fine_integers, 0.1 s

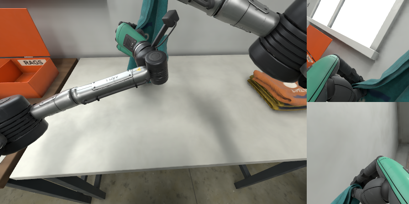R 648 -52 484, 78 -58 -24, 20 -13 97, 0, tips 16 39 125, 21 53 126, 4 49 126, -13 47 121, -27 49 110. L 655 21 258, 97 -16 -21, -23 -90 -37, 0, tips 16 -35 125, 23 -50 126, 4 -50 126, -13 -47 122, -28 -49 109. Base. Head -4 36. Camera 176 -6 422, 67 -6 -74, -7 -100 1
64830,-5229,48404,16511,8545,6464,0,1599,3921,12494,2148,5310,12642,416,4887,12591,-1282,4678,12141,-2710,4877,10955,65516,2124,25763,-22432,6364,-18799,0,1611,-3523,12531,2282,-4981,12553,410,-5025,12624,-1290,-4659,12171,-2793,-4905,10947,0,0,0,-684,6301

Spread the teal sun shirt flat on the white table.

64606,-5891,48492,16529,9372,6919,0,1737,6438,11424,1966,3735,12001,479,4292,12245,-1282,4674,12142,-2703,4874,10956,65459,3668,26644,-21881,7732,-18449,0,1725,-6161,11445,1949,-3588,11985,471,-4209,12207,-1287,-4644,12167,-2768,-4935,10947,-6,15,4,-686,6306
